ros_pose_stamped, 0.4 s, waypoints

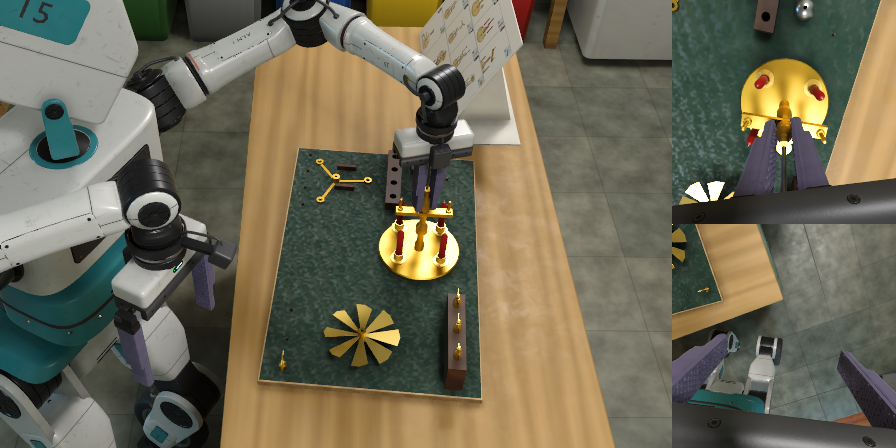R 397 -188 1197, 0 0 -100, 0 -100 0, 128. L 520 384 1007, 0 -1 -100, 73 68 -1, 17. Base. Camera 888 -716 2137, -31 62 -72, 88 47 2
right_pose: {position: {x: 0.3972, y: -0.1878, z: 1.1973}, orientation: {x: -1.000, y: 0.001, z: -0.001, w: 0.001}}
right_gripper: {position: 0.1280}
left_pose: {position: {x: 0.5200, y: 0.3841, z: 1.0068}, orientation: {x: -0.398, y: -0.918, z: 0.004, w: 0.000}}
left_gripper: {position: 0.0167}
base: {forward: 0.0000, left: 0.0000, turn_left: 0.000}

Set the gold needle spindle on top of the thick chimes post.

right_pose: {position: {x: 0.3981, y: -0.1875, z: 1.1971}, orientation: {x: -1.000, y: 0.001, z: -0.001, w: 0.001}}
left_pose: {position: {x: 0.5215, y: 0.3842, z: 1.0047}, orientation: {x: -0.658, y: -0.753, z: -0.001, w: 0.001}}
left_gripper: {position: 0.0001}
